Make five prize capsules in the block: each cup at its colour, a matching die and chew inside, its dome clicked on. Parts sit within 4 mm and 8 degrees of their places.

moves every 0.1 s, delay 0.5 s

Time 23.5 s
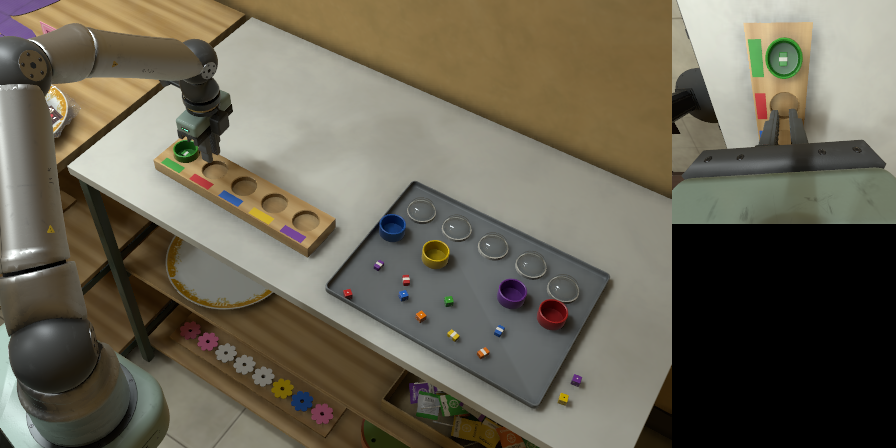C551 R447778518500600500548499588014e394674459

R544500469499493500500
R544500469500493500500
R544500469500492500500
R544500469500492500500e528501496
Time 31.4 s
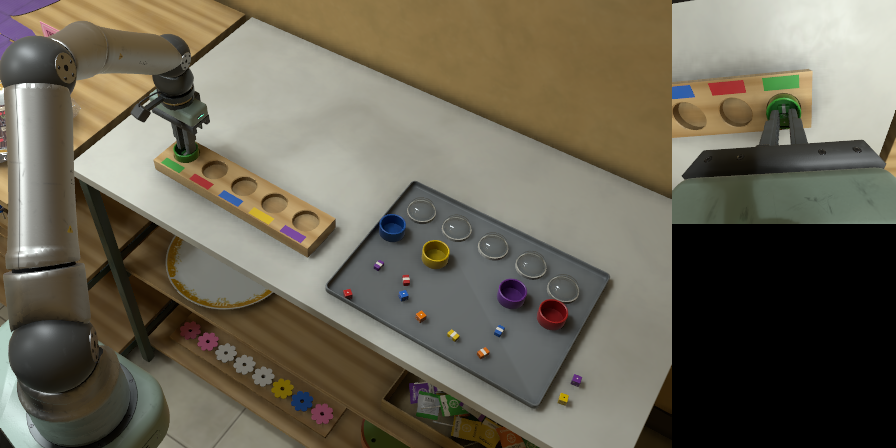C551 R427785533500600500418500558013e400677462

hold
hold
hold
hold
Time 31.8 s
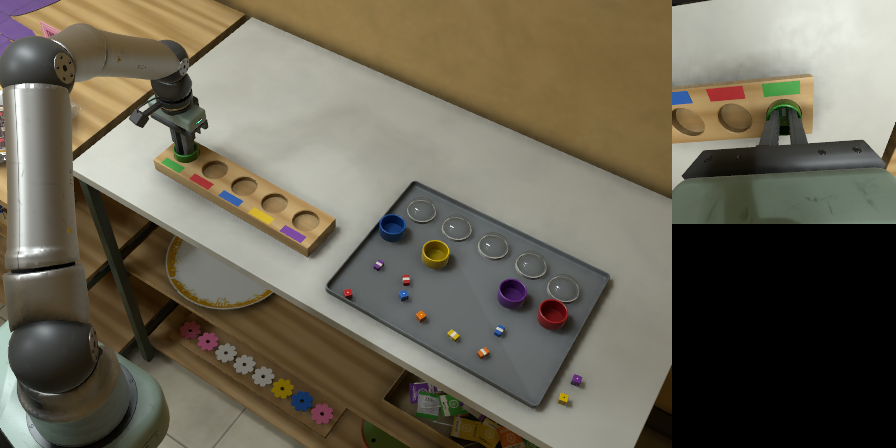C551 R427787532500600500418500558013e399677462

hold
R500497500
R500492500
R500487500
R502484500500499500500
R515485496500498500500e505493495
R530489491500497500500e512494496
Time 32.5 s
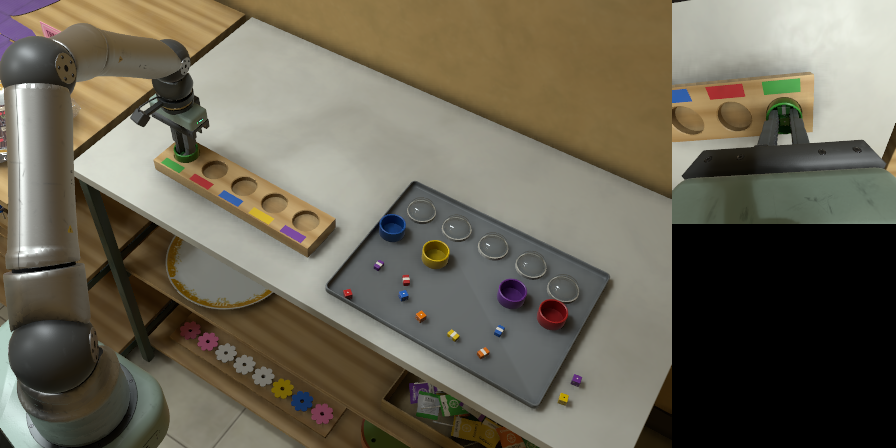C551 R427786532500600500418500558016e400677462

R541493488500496500500
R546495487500494500500
R549497486500494500500
R550498486500494500540
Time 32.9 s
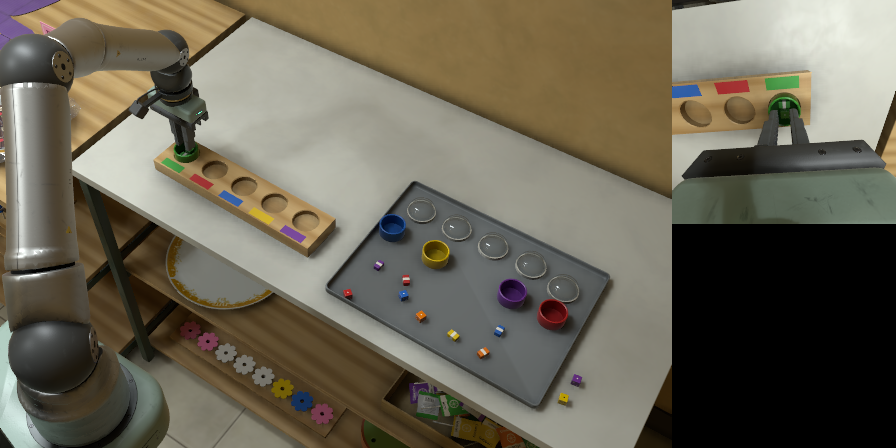C551 R428780532500600500418500557016e400675460

R550498486500494500540
R550499486500494500534
R550500485500494500500
R550501485500494500500e527507500
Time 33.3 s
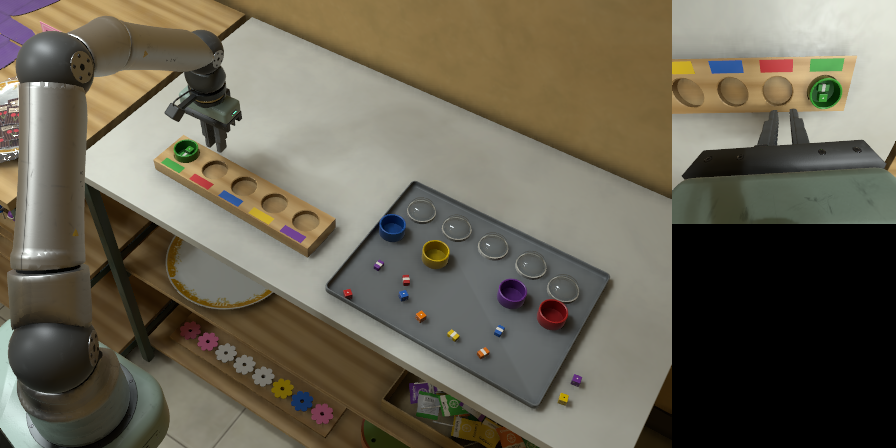C551 R446777527500600500414500551016e408672458

R550500486500494500500
R549501486500494500500
R550501486500494500500
R550501486500494499500
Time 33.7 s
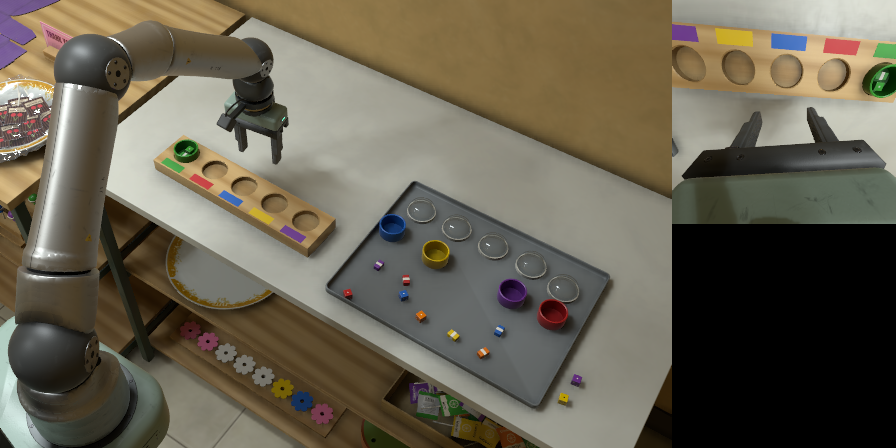C551 R469777520500600501410500543068e420673457

R550502486500494500500
R549502486500494500500
R550503485500494500500
R549503486500494499500
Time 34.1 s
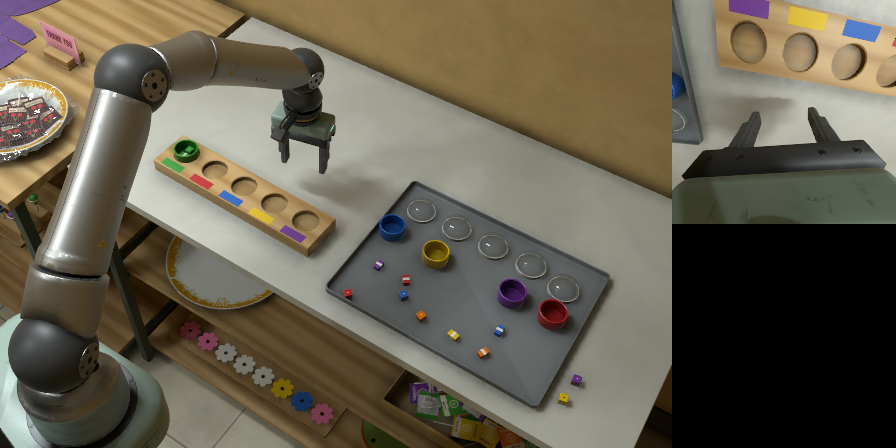C551 R493777513499600500405499533068e437677456

R550504486500494499500
R549505486500494500500
R545506487501495500500
R538507489501495500500
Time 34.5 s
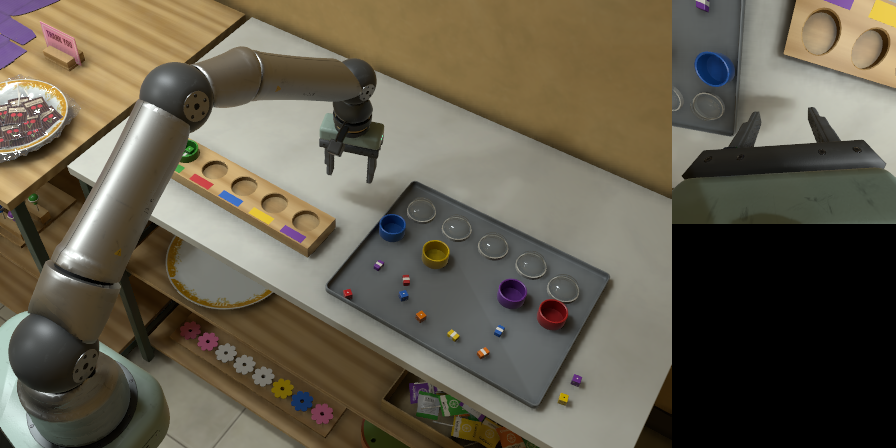C551 R513778508499600500403499525068e447682455

R527507492500495500500
R518507495500496500500
R508504498
R502501499500499499500
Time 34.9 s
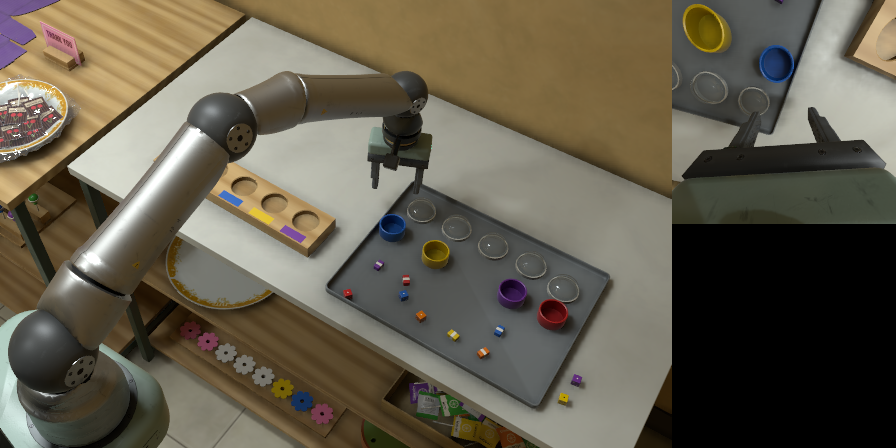C551 R537780501500600500401500515068e466696451

hold
hold
R500509500
R500518501
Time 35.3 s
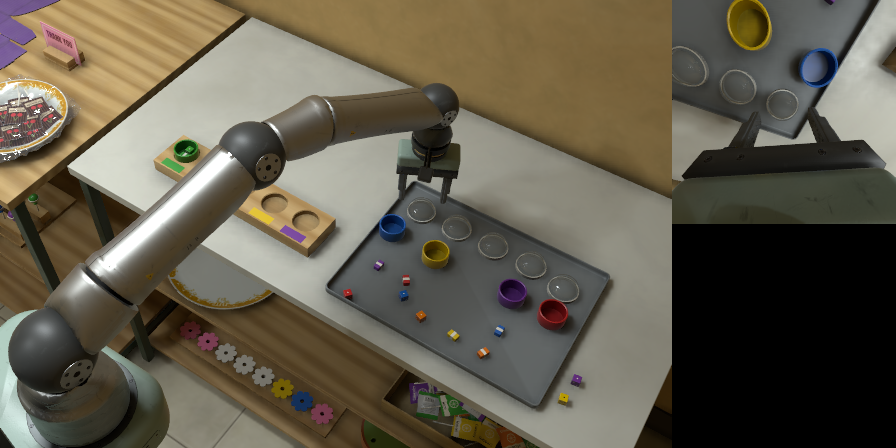C551 R545783498499600500400499509068e473704449

R500522501
R500519500e500510505
R500513500
R500508501
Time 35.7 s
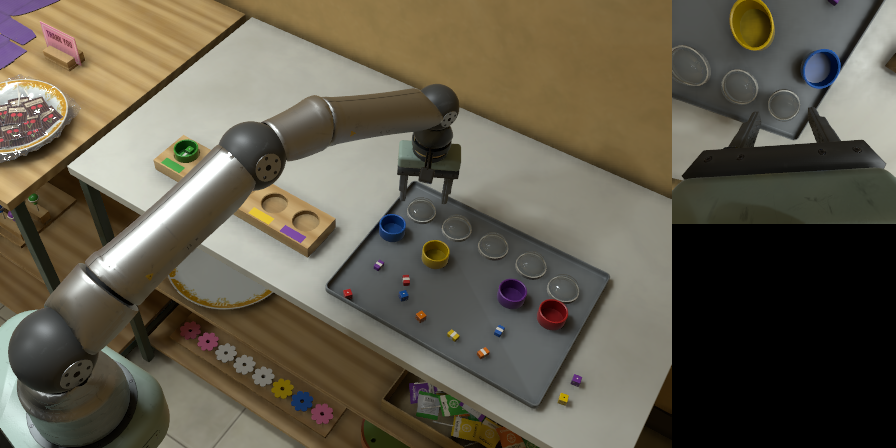C551 R545784498500600500400500509068e472704449

hold
hold
R500500500500500500479
hold
